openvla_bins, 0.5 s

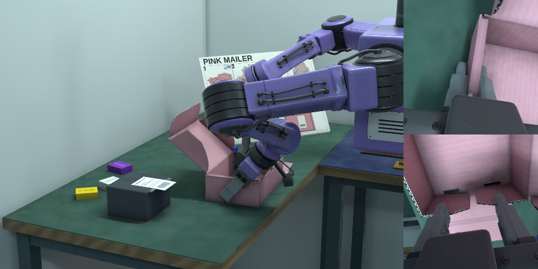R 157 47 1844, 0 96 28, -93 -10 35, 62. L 66 147 1678, -58 69 44, 37 -26 89, 14. Base. Camera 632, -1 -96 -28

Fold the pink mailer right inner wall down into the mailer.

132 96 139 119 173 145 173 128 128 128 128 128 128 27 128 128 128
